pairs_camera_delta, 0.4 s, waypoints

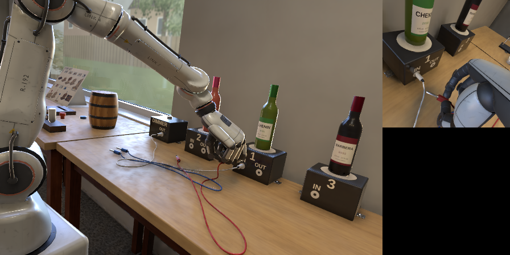R 107 124 833, -11 90 43, 92 25 -29, 0, tips 25 54 153, 29 80 156, 9 64 89, -14 61 80, -31 60 72. Base. Camera 348, 13 -97 -21

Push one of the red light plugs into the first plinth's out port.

position x=+45 y=+47 z=-46 rotation rx=-3.5 ry=+23.1 rz=+5.8 grip=+1 thumb thumb_x=+6 thumb_y=+20 thumb_z=-11 index index_x=+0 index_y=-19 index_z=-11 middle middle_x=+0 middle_y=+0 middle_z=+0 ring ring_x=+0 ring_y=+0 ring_z=+0 little little_x=+1 little_y=+0 little_z=+0 | base forward=+0 left=+0 turn_left=+0.0
